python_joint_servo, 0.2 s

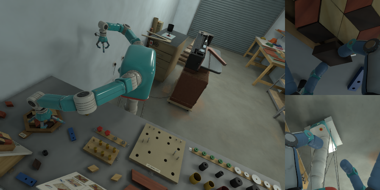R joints 75 77 -51 117 -77 101 37, 392 -309 240, 1 0 -100, -93 -37 -1, 40, tips 0 -27 112, 97 0 108, 0 27 111, -96 0 109. L joints 71 76 -86 74 -80 72 -68, 496 509 59, -1 1 -100, 17 -99 -1, 27, tips 0 20 111, 98 0 107, 0 -20 112, -98 0 106. Torso joints 474. Base. Camera -1 1001 893, -6 -75 -66, -98 -9 19
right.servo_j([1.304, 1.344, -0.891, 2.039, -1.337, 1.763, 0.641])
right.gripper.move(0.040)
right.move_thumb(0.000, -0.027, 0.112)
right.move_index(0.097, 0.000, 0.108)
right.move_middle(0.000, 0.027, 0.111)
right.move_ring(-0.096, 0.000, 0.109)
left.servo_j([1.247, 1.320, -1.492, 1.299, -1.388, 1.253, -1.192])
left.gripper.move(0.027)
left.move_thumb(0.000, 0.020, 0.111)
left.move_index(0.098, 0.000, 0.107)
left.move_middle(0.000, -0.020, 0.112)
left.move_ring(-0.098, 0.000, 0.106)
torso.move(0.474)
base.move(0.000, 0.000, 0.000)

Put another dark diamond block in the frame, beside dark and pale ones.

right.move_thumb(0.000, -0.028, 0.112)
right.move_index(0.096, 0.000, 0.108)
left.servo_j([1.239, 1.310, -1.493, 1.294, -1.392, 1.243, -1.195])
left.gripper.move(0.012)
left.move_thumb(0.000, 0.008, 0.103)
left.move_index(0.098, 0.000, 0.106)
left.move_middle(0.000, -0.002, 0.100)
left.move_ring(-0.098, 0.000, 0.107)
base.move(0.000, 0.000, -0.001)
